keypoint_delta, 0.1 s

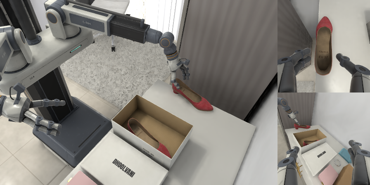R -253 533 378, 92 40 7, 21 -33 -92, 126, tips 0 -75 146, 12 74 147, -12 74 147. L 229 797 780, 39 87 -30, -61 0 -79, 67, tips 0 42 145, 12 -42 146, -12 -42 147. Camera 891, 0 75 66, 100 0 0

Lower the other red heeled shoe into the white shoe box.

R500500500 L502525499504500504498500497t500501500i500501500m500501500
